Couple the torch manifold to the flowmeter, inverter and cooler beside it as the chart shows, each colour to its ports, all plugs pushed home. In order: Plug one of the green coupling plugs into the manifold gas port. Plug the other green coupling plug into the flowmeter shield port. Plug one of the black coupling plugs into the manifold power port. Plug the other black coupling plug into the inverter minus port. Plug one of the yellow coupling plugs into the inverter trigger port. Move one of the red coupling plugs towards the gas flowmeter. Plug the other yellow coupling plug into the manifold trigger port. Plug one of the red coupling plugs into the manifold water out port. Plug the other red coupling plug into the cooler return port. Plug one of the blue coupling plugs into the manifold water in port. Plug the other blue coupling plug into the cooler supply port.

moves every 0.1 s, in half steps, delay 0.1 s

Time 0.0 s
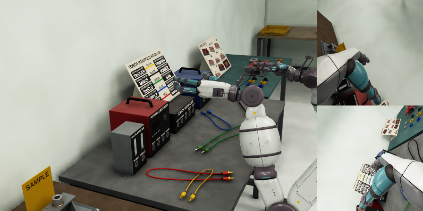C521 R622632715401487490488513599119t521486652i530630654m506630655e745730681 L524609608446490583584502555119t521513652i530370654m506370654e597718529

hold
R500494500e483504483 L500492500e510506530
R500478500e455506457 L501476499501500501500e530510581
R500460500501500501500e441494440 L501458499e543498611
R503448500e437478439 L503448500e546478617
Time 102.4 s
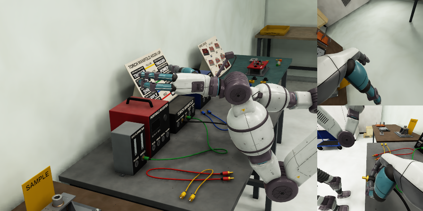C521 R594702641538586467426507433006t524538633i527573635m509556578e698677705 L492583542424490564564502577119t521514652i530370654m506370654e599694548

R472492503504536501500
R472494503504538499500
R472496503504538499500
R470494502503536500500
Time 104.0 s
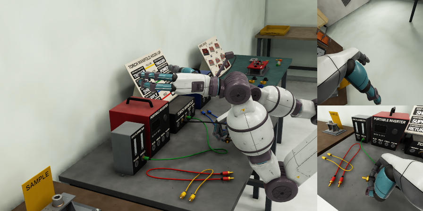C521 R566699643498588452409518537006t523539633i527573635m509556578e694689692 L492583542424490564564502577119t521514652i530370654m506370654e599694548

R466500501501536496500
R468502502501536496500
R468502502501538496500
R466502501501538496500
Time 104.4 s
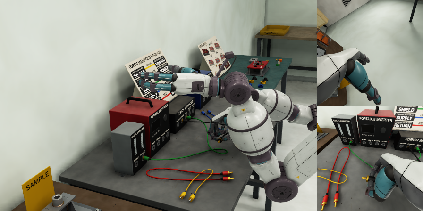C521 R558699644487588454423520561006t523539633i527573635m509556578e687694684 L492583542424490564564502577119t521514652i530370654m506370654e599694548

R466504501501536496500
R465504502501536496500
R463504504500538494500
R463504504500538494500
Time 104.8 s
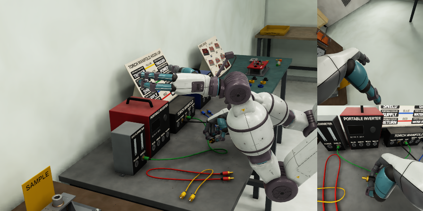C521 R551700645479588457440523577006t523539633i527573635m509556578e680697677 L492583542424490564564502577119t521514652i530370654m506370654e599694548

R466504503500538494500
R466504503501536496500
R463506504501536496500e450502460
R463508504499538496500e448500461
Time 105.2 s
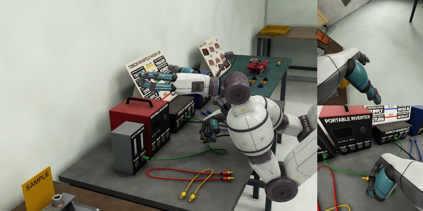C521 R543701646470588463464525590006t523539633i527573635m509556578e670700667 L492583542424490564564502577119t521514652i530370654m506370654e599694548

R462506505499538496500
R463510506499538496500
R462506505497538497500e449488476
R463508504497536497500e448474505
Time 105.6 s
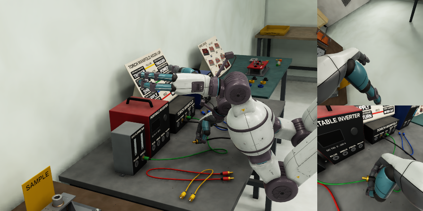C521 R535702648463588470491529595006t523539633i527573635m509556578e659700658 L492583542424490564564502577119t521514652i530370654m506370654e599694548

R462508508499536496500e448468517
R463510509497538497500e448470505
R463510509497538497500e448470505
R463512509497536497500t505518492e448464514
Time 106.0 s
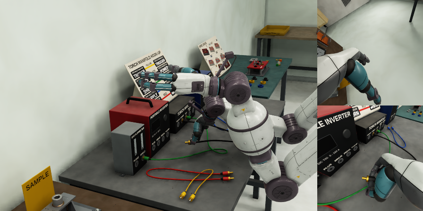C521 R526704650457588479519531593006t523539633i527573635m509556578e648694659 L492583543424490564564502577119t521514652i530370654m506370654e599694548

R462510511496536499500e448460517
R462508513496536499500e449462504
R462512513496536499500e452474481
R454514516497528500500e453480471
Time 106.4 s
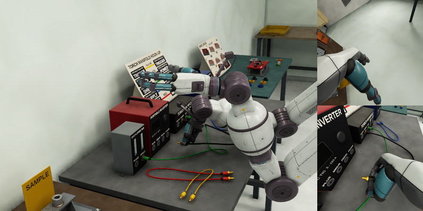C521 R517707653453588490546534582006t523538633i527573635m509556578e635685660 L492583543424490564564502577119t521514652i530370654m506370654e599694548

R447518518497518500500e454478475
R451516519
R464512518
R482506510501500501500
